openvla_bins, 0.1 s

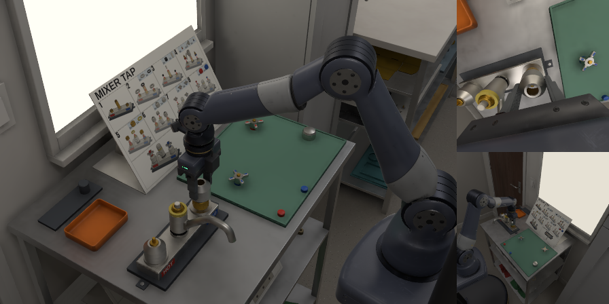R -66 84 1365, 0 76 65, 53 -55 64, 49. Base. Camera 1917, 1 -76 -65

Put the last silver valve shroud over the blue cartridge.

128 133 132 128 128 128 85 128 128 128
